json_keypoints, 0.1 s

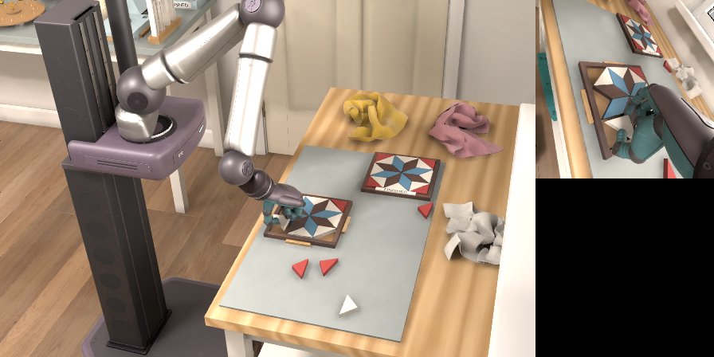R 415 -47 29, 0 0 -100, 71 71 0, 15, tips 17 25 107, 17 66 108, 6 44 68, -10 41 61, -22 40 55. Base. Camera 891 -1338 1123, -30 76 -57, 94 32 -7
{"arm": {"points": [414.9, -46.8, 148.8, 402.2, -58.9, 28.8, 426.9, -34.3, 28.8], "thumb": [17.2, 25.4, 106.8], "index": [17.2, 66.4, 108.1], "middle": [6.4, 44.1, 68.2], "ring": [-10.3, 41.0, 60.8], "little": [-21.7, 40.4, 55.2]}, "base": [0.0, 0.0, 0.000]}

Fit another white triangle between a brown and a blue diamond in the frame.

{"arm": {"points": [415.6, -46.1, 141.3, 403.1, -57.6, 21.3, 425.6, -34.0, 21.2], "thumb": [17.0, 26.6, 106.0], "index": [17.3, 63.7, 107.2], "middle": [6.4, 44.1, 68.1], "ring": [-10.5, 41.3, 60.7], "little": [-21.4, 40.4, 55.1]}}
